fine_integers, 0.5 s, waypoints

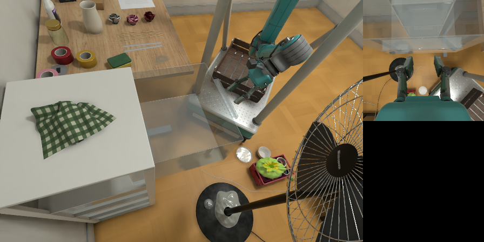R 746 -15 858, 43 -43 -80, -70 -71 0, 50. Camera 1266 -48 1392, -50 -14 -86, -46 88 12
74579,-1525,85757,25582,-10530,8640,5040

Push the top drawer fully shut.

74673,-1420,85012,25661,-10545,8596,5040
